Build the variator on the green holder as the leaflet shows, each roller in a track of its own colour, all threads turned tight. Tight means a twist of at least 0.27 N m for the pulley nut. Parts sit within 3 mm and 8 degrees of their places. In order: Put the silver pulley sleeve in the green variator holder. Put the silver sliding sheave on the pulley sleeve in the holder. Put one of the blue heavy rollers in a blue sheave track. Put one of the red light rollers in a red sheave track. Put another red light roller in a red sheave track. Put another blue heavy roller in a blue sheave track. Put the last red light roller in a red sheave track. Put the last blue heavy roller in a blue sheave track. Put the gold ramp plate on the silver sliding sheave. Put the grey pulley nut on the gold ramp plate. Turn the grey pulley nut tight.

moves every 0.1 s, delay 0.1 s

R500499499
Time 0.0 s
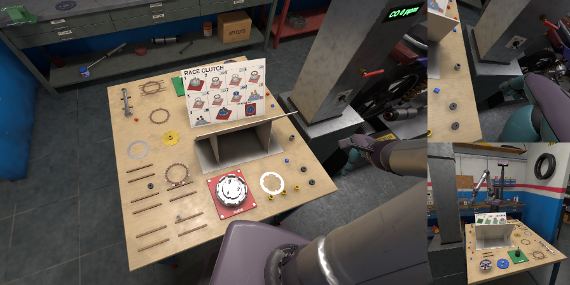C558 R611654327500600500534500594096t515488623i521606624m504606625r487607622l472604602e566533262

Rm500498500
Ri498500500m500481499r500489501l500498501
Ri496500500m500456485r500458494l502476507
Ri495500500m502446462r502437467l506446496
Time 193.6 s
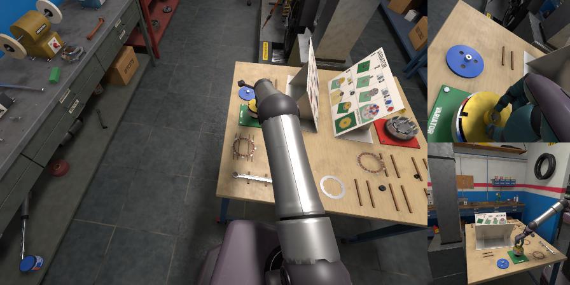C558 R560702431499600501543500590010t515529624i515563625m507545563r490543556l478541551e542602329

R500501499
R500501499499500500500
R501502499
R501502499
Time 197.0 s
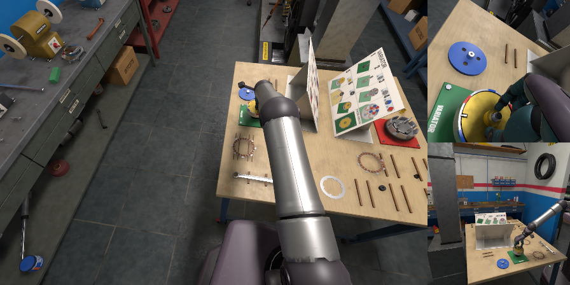C558 R560705431498600499542501591017t515524624i515566625m507545563r490543556l478541551e544606330

hold
R500495498i500502500
R500490498
R504483493i500502500m500500501
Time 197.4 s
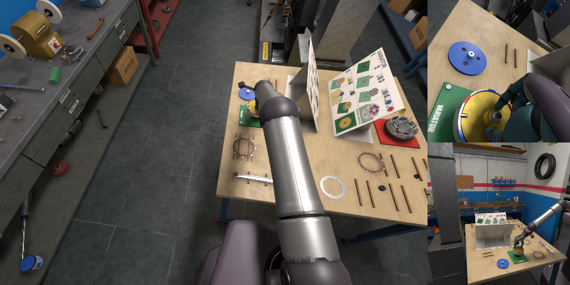C558 R560704431498600499542501591019t516523624i515569625m507545563r490543556l478541551e544605330

R509478486500499500500t500501500m500498511r500497510l501498509
R519478473i499500500m500499508r500498507l501498506
R530480460500498500500i500499500m500500506l500499504
R540487448500497500500t499501500m500500502r500500502l500500502
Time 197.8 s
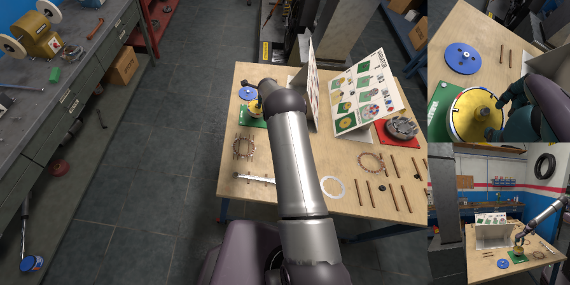C558 R563698427498600500541501591018t516524624i515570625m507543571r490541563l479539557e544598329

R548493439500496500500m500500502
R553499435500495500500m500500502r500500502
R557501435500495500500r500500502
R559503437500495500500
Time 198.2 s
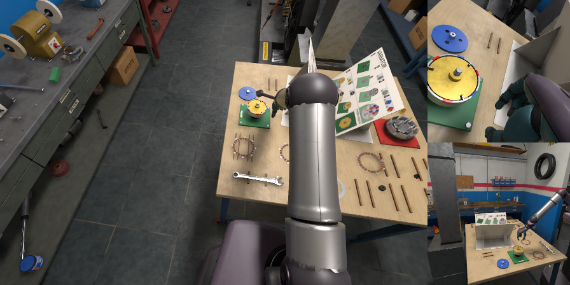C558 R578697409498600500537501593017t515524624i515569625m507543573r490540565l479539559e553582324

R562505439500495500500
R565506443500495500500
R568507447500495500500
R571508451500495500500
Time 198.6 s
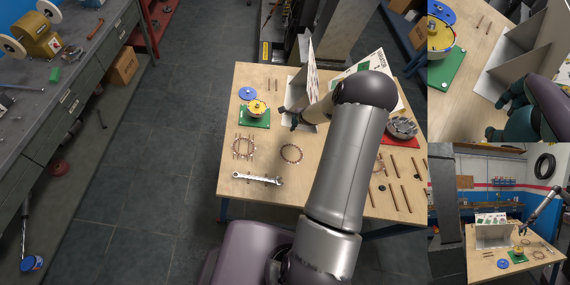C558 R597698391499600500532501595017t515524624i515569625m507543574r490540566l479539559e573575316

R573509454500496500500
R575509456500496500500
R575508457
R576507457501498500500
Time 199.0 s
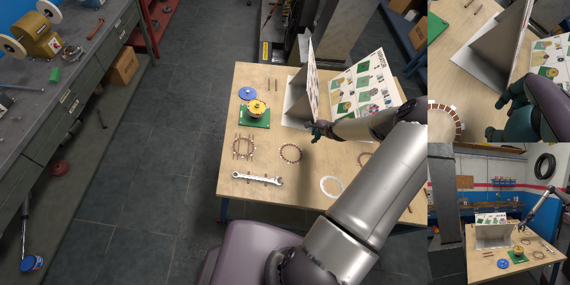C558 R619702377499600499528501596017t515524624i515569625m507543574r490540566l479539559e599577303

R575506456501498500500
R570504457
R562502458
R549501466
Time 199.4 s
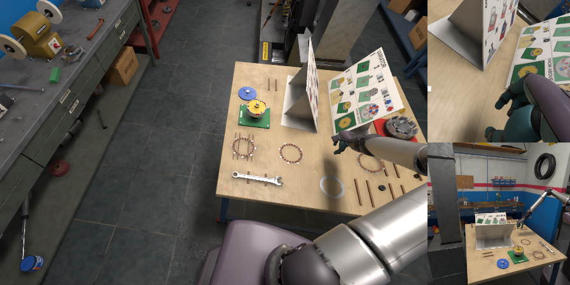C558 R642704364499600500526501597017t515524624i515569625m507543574r490540566l479539559e620586281

R535500474
R520500484
hold
hold
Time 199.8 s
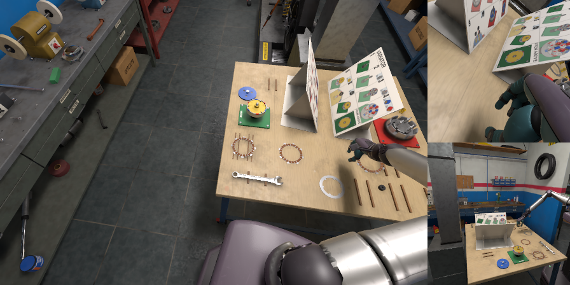C558 R653704356499600500526500597017t515524624i515569625m507543574r490540566l479539559e629593267

hold
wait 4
R497499500
hold
hold
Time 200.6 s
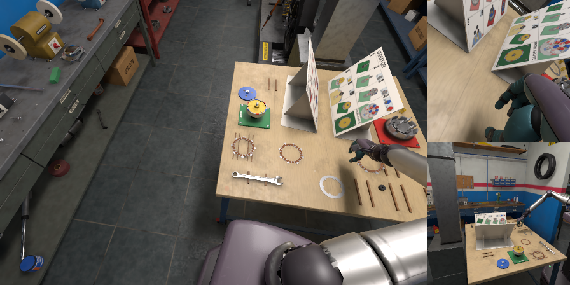C558 R653704356499600500526500597017t515524624i515569625m507543574r490540566l479539559e629593265

hold
hold
B500498501
B499489508
B498474520
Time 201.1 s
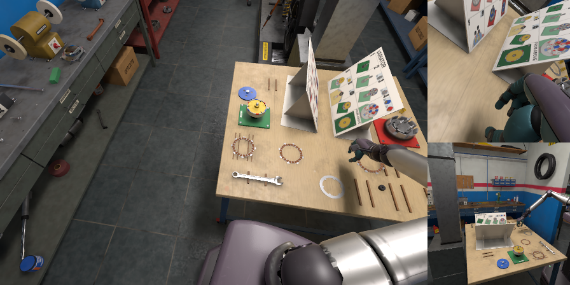C558 R653704356499600500526500597017t515524624i515569625m507543574r490540566l479539559e629593266

B497458531
B497448538
B497444541
B498448539
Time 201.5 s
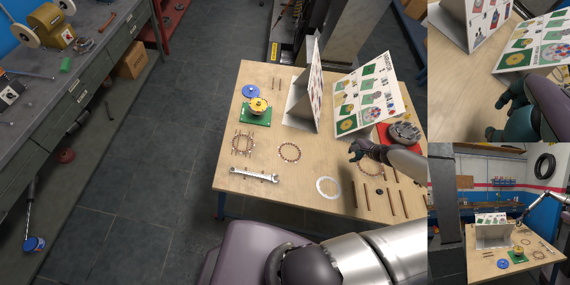C558 R654704356499600500526500597017t515524624i515569625m507543574r490540566l479539559e630593265

B498457533
B498471522
B499486510
B502490503
